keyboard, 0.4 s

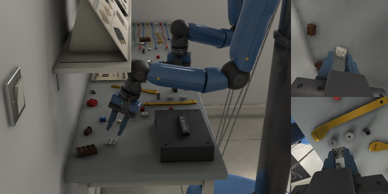R 137 648 1551, 2 100 0, -98 2 18, 24. L -107 672 1191, -37 93 -1, 90 36 -25, 31. Base. Camera 1505, 0 42 91, 100 1 0

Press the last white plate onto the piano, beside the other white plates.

R> a15 w110 i1 q5 l1 x11 L> a13 f12 s6 i2 q1 l20
